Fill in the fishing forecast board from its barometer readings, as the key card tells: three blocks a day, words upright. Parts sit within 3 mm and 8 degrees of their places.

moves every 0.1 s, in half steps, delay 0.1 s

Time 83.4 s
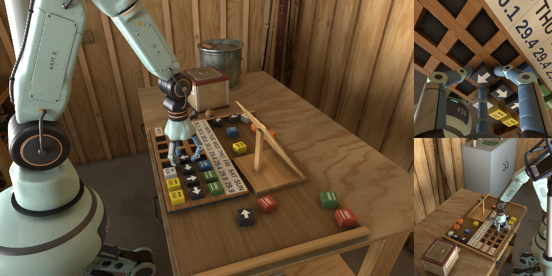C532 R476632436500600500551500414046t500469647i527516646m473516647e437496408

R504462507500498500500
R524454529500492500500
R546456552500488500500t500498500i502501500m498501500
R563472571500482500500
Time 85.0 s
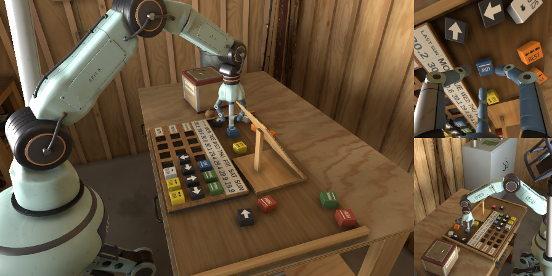C532 R518625483500600500584500446051t500466647i529517647m471517647e460522433

R500508502500500500500
hold
R500500500
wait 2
R500506498
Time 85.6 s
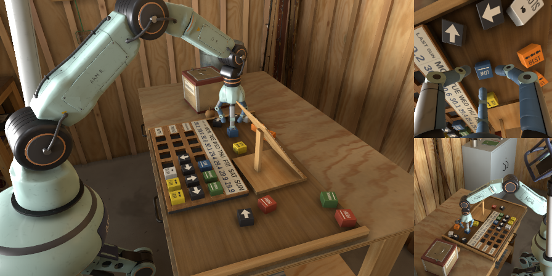C532 R519627484500600500584500446051t500466647i529517647m471517647e460523434

R500512498
R500518500
R498522500
R498524500
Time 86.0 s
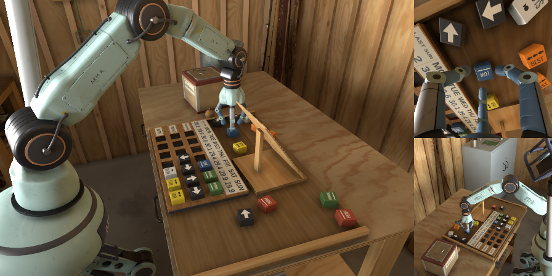C532 R519628484500600500584500446051t500466647i529517647m471517647e461524435

R500522500t500505500i496498500m505498500
R500516500
R500508500t500505500i496498500
Rt500505500i496497500m504497500
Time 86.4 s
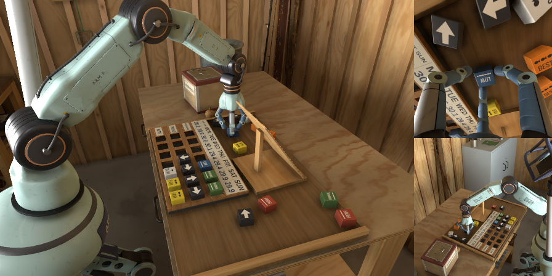C532 R519634484500600500584500446045t500470647i527516647m474516647e462526435

Rt500505500i496497500m504497500
Rt500501500i499500500m501499500
Rt500503498i495497498m505497498
R500498500t500504498
R500482500t500506499i494496498m506496498
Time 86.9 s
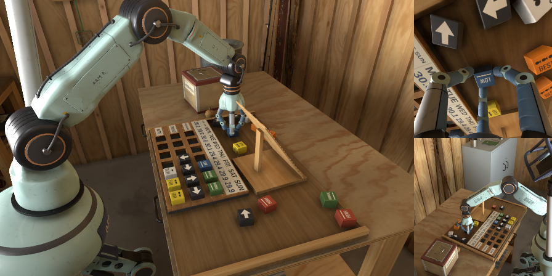C532 R519634484500600500584500446040t500472647i525515647m476514647e462526435

R500460498500498500500t500505499
R490440484500490500500
R479434468500476500500
R469450452500454500500
